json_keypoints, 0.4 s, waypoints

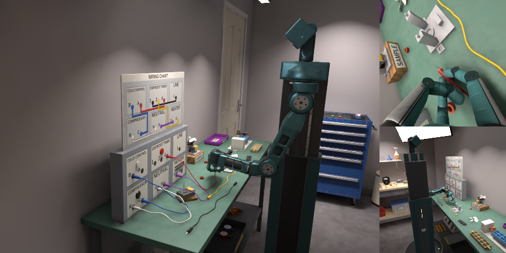R -77 -436 896, -61 -19 -77, 73 23 -64, 20, tips 0 29 106, 9 5 149, -13 7 152. Base. Camera 1483 82 1504, -89 -40 -21, -41 91 3
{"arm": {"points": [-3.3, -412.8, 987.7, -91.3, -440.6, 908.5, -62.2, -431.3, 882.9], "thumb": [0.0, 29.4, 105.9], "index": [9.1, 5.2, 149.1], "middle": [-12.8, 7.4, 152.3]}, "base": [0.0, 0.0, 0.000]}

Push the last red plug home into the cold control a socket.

{"arm": {"points": [84.0, -371.4, 1102.6, -10.5, -411.3, 1039.2, 3.5, -405.4, 1019.5], "thumb": [0.0, 29.3, 106.0], "index": [-2.9, 0.3, 141.3], "middle": [0.0, 1.9, 145.9]}}
